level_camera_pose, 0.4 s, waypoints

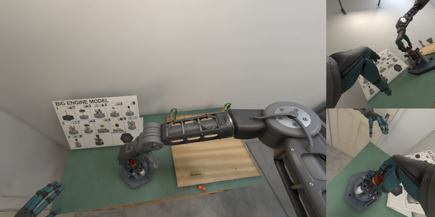R -136 568 156, 0 100 0, -100 0 -8, 35, tips 15 22 124, 24 72 125, 6 72 125, -10 40 65. L -390 569 16, 34 64 68, -27 76 -58, 96, tips 15 12 123, 21 -106 124, 4 -106 125, -13 -107 122. Base. Camera 718, 0 78 62, 100 0 0
R466642289500600500400500492035t500500500i500500500m500500500r500500500 L403642254534564568473576442096t500500500i500500500m500500500r500500500 B500500500

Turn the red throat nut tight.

R466642289500600500427500432035m500499500
